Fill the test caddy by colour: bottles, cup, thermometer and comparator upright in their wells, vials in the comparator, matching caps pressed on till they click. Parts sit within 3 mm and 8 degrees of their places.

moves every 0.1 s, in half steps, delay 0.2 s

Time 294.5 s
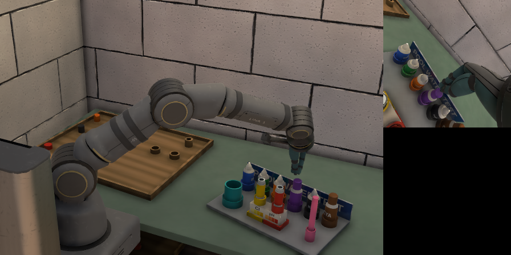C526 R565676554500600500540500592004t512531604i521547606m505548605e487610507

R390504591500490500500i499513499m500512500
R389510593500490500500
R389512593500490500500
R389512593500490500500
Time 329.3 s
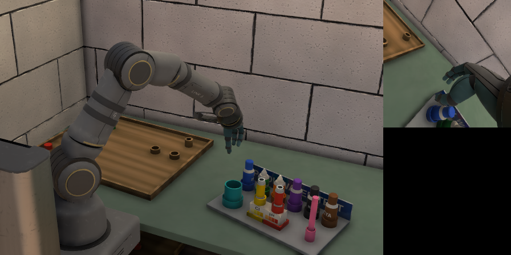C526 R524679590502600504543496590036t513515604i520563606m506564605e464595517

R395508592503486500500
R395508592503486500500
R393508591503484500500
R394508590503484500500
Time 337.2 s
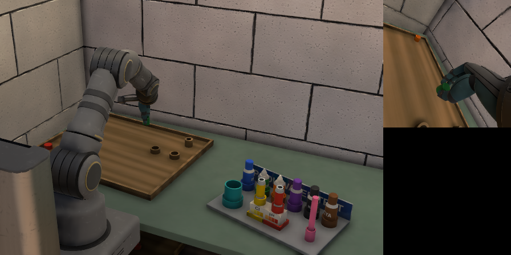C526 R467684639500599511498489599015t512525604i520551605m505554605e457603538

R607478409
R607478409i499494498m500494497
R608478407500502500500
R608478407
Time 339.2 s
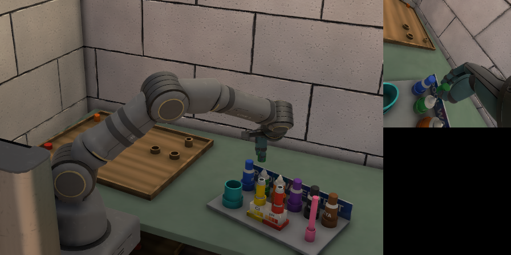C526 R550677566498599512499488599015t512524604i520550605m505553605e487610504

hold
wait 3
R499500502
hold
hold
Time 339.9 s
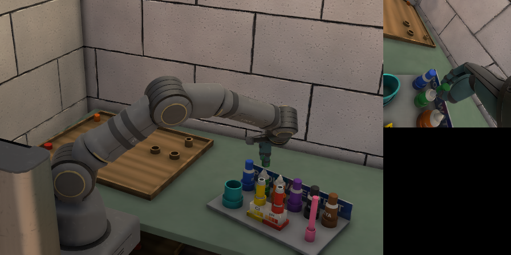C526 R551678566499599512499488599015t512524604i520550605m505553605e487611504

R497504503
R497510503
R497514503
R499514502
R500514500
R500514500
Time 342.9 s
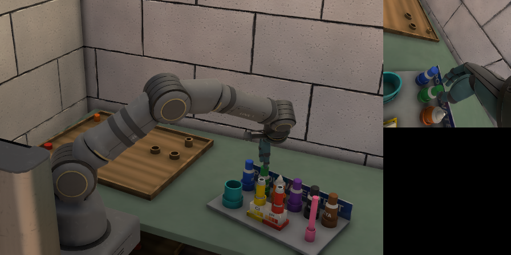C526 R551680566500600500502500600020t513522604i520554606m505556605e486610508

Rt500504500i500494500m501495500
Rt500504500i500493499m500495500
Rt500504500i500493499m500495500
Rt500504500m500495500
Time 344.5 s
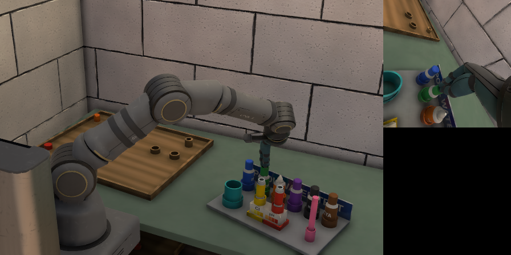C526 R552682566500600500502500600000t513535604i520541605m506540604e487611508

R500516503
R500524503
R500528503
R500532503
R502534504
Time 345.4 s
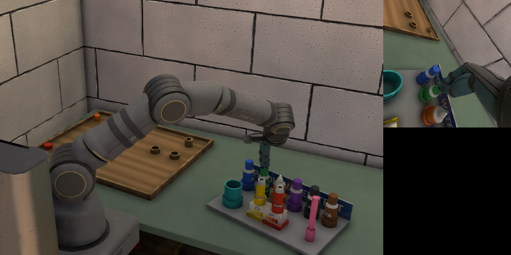C526 R551682566501600500502500600000t513536604i520541605m505540604e487611508

R500510503
R500504503
hold
R500504503
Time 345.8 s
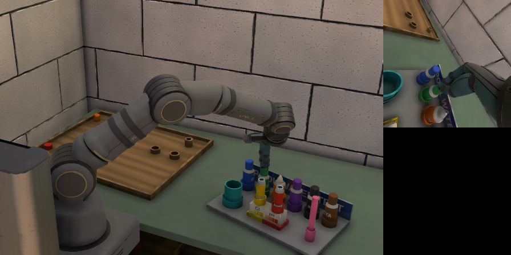C526 R551682566500600500502500600000t513536604i520541605m505540604e487611508

hold
hold
R497486503
R492468507t501509496
R472460519500498500500t500502498i500502500m501504500
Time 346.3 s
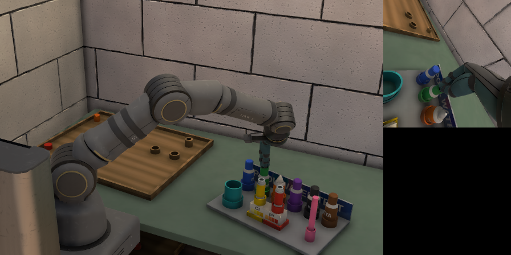C526 R551682566500600500502500600000t513536604i520541605m505540604e487611508

R446466531500494500500t500487501i500514502m501517502
R417482549500490500500t500478501i500522500m500520501
R397496561500488500500t500478501i500520500m500521501
R384506568500488500500i499514499
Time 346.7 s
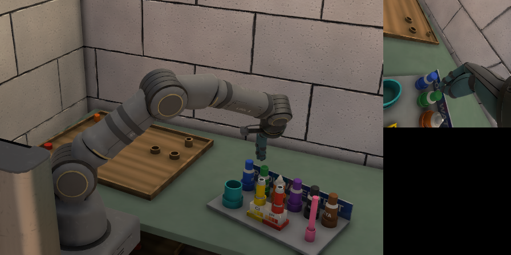C526 R546676569500600500500500600004t513531604i521548606m506549605e482605509

R381510568500488500500
R379512570500486500500
R379514570500486500500i500501500
R379514570500486500500
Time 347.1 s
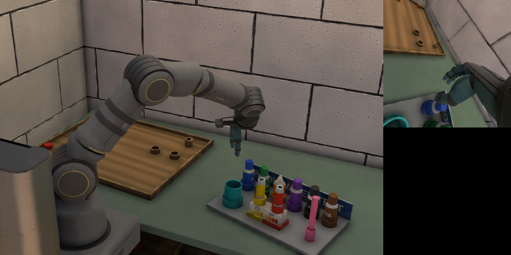C526 R527677580500600500493500600039t513513604i520565605m505565606e474599511

R379514570499488502500
R379514570499488502500
R379514570502486501500
R379514570502486501500
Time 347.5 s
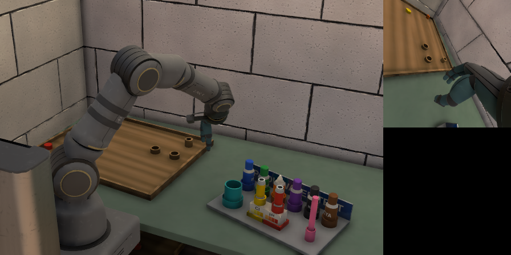C526 R507679592500600500485500599040t513513604i520565605m505565606e468596514

R381514568500486500500
R379514570500488500500
R382514570500488500500
R382514570500486500500
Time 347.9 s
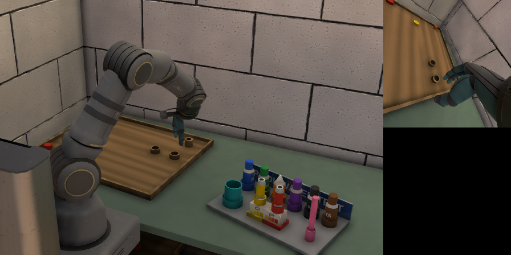C526 R486682604500600500478500597040t513513604i520565605m505566606e464596519

R382514570502486501500
R379514570502486501500
R379514570502488501500
R379512570500488500500
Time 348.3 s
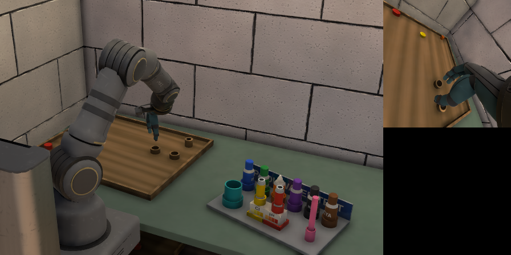C526 R466684615500600500470500595040t513513604i520565605m505566606e460598527

R379512570500488500500
R381514568500486500500
R382514570500486500500
R382516570502486501500
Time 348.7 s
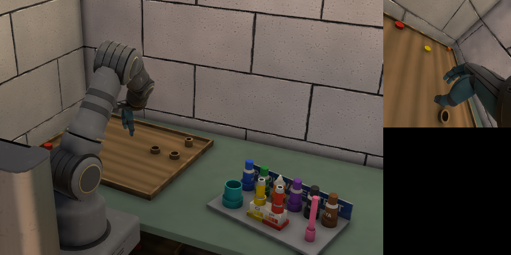C526 R446687627500600499463501593040t513513604i520565605m505566606e454602538

R384522568503488500500
R389536565503488500500
R400548558500490500500
R418548547500492500500
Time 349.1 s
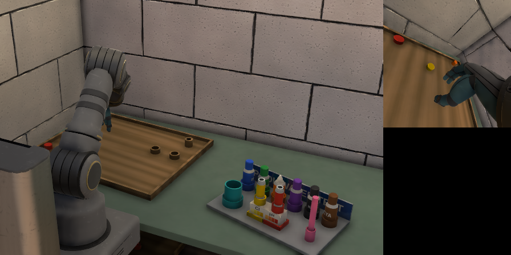C526 R426690639500600500456500590040t513513604i520565605m505566606e445610548

R440540533502494501500
R467524519
hold
hold
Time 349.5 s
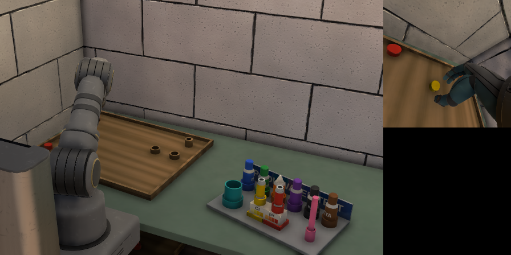C526 R412698647500600499452501588040t513513604i520565605m505566606e439619555

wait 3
R501498498
R501506498
R501518498
R501530498
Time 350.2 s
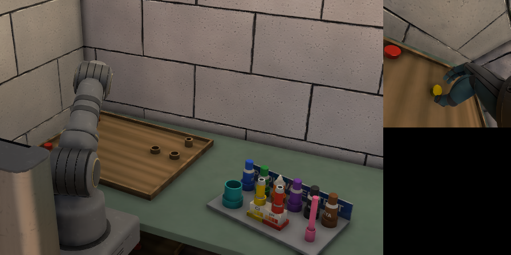C526 R411698647500600500452500588040t513513604i520565605m505566606e439619555

R501534498
R501528498
hold
hold
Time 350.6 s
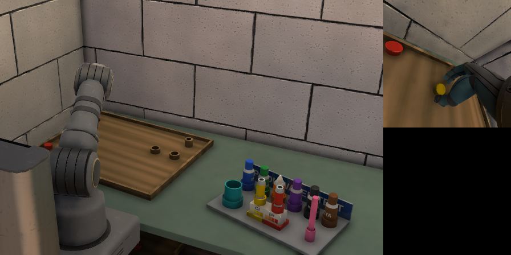C526 R411703647500600500452500587040t513513604i520565605m505566606e439622557

hold
Rt500505500i500495500m500494500
hold
Rt500505500i500495500
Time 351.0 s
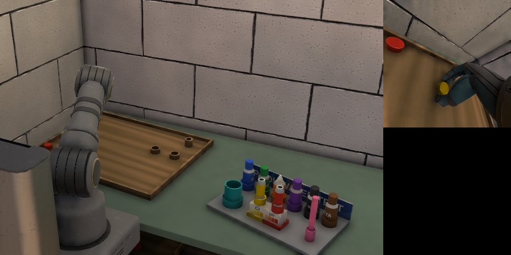C526 R411705647500600500452500588039t513513604i520565605m505565606e439622557

Rt500504500i500495500m500494500
Rt500504500i500495500m500494500
Rt500504500i500495500m500494500
Rt500504500i500495500m500494500
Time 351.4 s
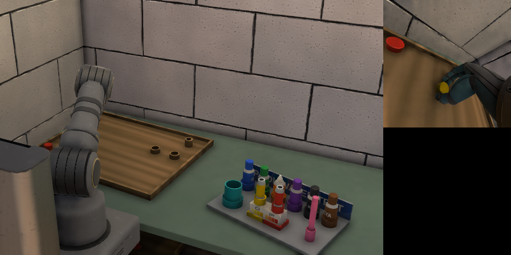C526 R411705647500600500452500588026t513519604i520558605m505557606e439622557

Rt500499500i500495500m500499499
Ri500494500
Rt500504499i500499499m500497498
Rt500510498i500499499m500495499
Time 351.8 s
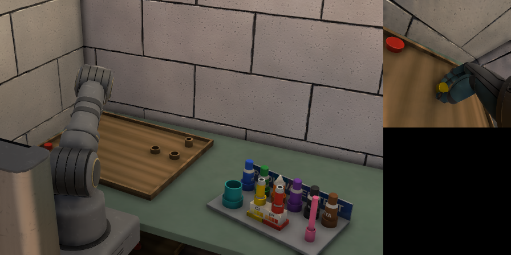C526 R411705647500600500452500588023t513518605i520553606m505554605e439622557

hold
R502492501i499498499
R502478501t501509498i499497499m500495498
R500464500
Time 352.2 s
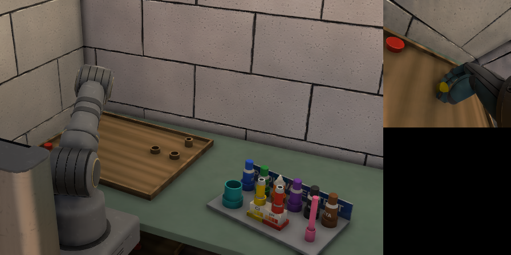C526 R411704647500600500452500588021t513520604i520554605m506554606e439622557

R501458498m499494498
R501466498
R501478498
hold
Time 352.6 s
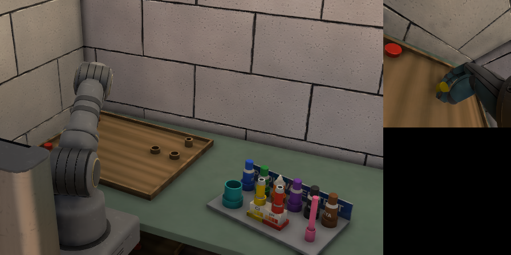C526 R411699647500600500452500588020t513521604i520554605m505553605e439619555

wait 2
R503498500
hold
R504498498t499508499
R504498498
hold
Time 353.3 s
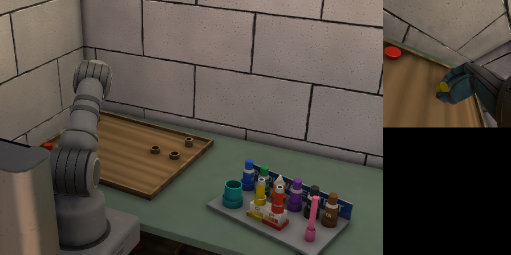C526 R411698647500600500452500588020t514520604i520554605m505553606e439619555

hold
hold
R517490485t500509498
R537480470500504500500
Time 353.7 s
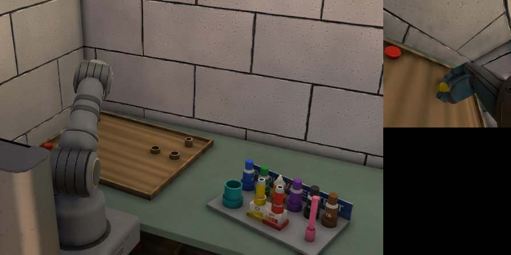C526 R411698647500600500452500588020t513520605i520554605m505553606e439619555

R563466451500506500500
R584456434500510500500i500496499m500494497
R598456423498510499500
R606462416498512499500t500511497m500493497
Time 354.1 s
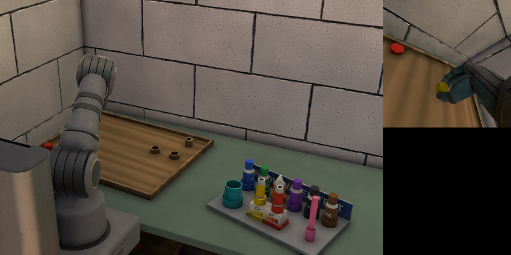C526 R420693641500600501454500589020t513520605i520554605m505553605e444611549

R609468413498512499500t500512497i499496499
R610470411500514500500
R611472410499512502500i499495499
R613474411497512500500e526458420
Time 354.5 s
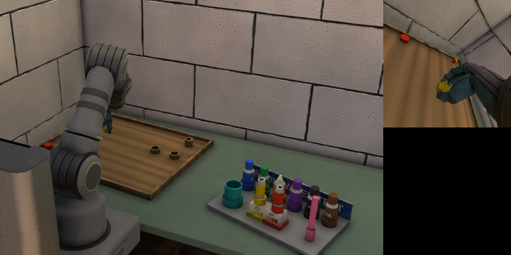C526 R437687627500600501461500592020t513521604i520554605m505552605e452600536

R613474411497512500500e515464424
R610472411498512499500
R610472411498514499500
R610472411500512500500
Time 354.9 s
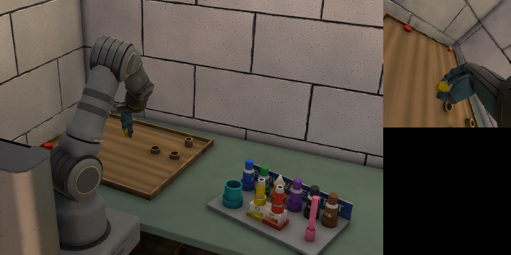C526 R456683612500600500468500595019t513521604i520554605m505552605e456594523

R612474413500514500500
R610474414500512500500
R610474414497512500500
R610472411497512500500
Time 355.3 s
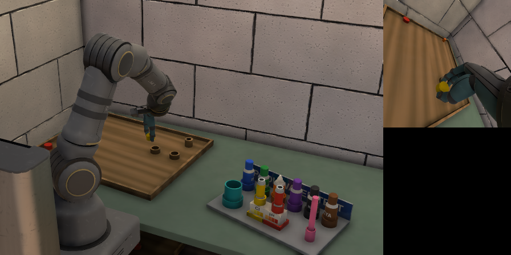C526 R475678597501600501475500597019t513521604i520554605m505552605e455590512

R610472411497514500500
R612472413500514500500
R610474414500514500500
R610474414500512500500
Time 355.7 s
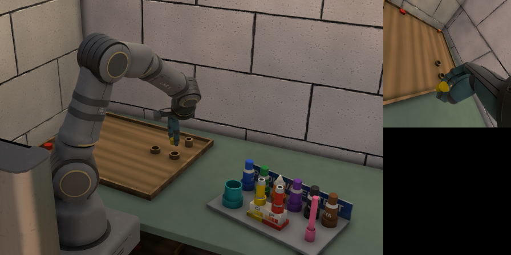C526 R493673582501600500482500598019t513521604i520554605m505552605e454588507

R609474413498512499500
R610474411498512499500
R610474411498514499500
R612474413498514499500
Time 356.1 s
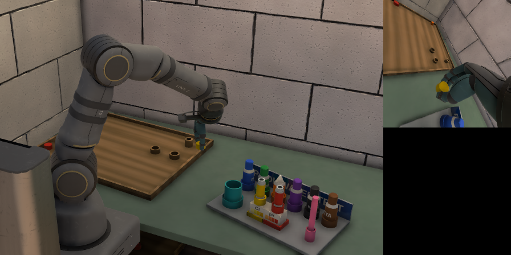C526 R512669568501600500489500599019t513521604i520554605m505552605e457589504

R612478413500514500500
R610488414500512500500
R605510418500512500500
R597534424498510499500
